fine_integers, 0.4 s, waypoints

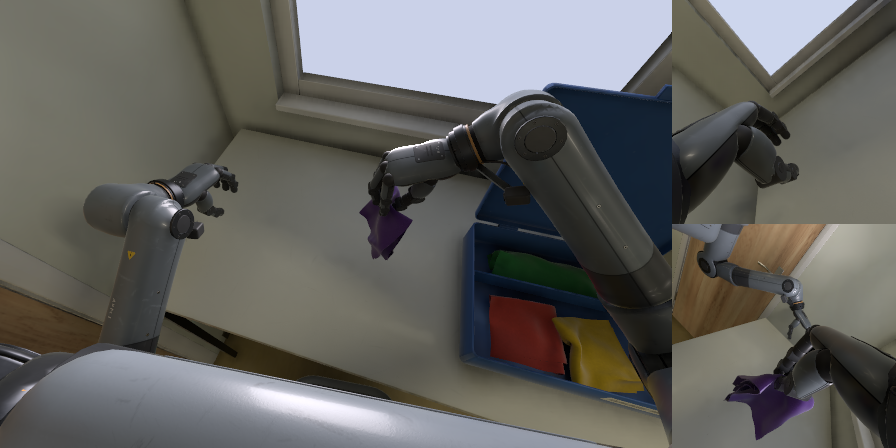R 428 -22 1009, -2 25 -97, -13 96 25, 0, tips 15 35 124, 24 50 125, 6 52 125, -13 47 121. L 464 318 915, 30 -4 -95, -95 11 -30, 40, tips 16 -19 123, 26 -75 125, 6 -75 125, -15 -75 121. Base. Head 10 56. Camera 120 12 1398, 55 10 -83, 17 -99 0
42813,-2216,100917,2114,-31019,-3918,0,1498,3498,12375,2372,5001,12479,560,5162,12492,-1260,4747,12094,46352,31778,91503,-19440,21811,-3356,3978,1624,-1891,12316,2610,-7515,12478,560,-7522,12462,-1510,-7507,12110,0,0,0,1731,9781

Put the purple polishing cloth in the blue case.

40444,-13929,101308,3820,-30726,-3867,0,1980,6321,11212,2268,3252,11664,560,4295,12032,-1231,4721,12082,46357,31777,91506,-19440,21805,-3345,4000,1631,-1866,12317,2644,-7518,12477,560,-7558,12454,-1547,-7509,12107,-1,1,-1,1724,9783
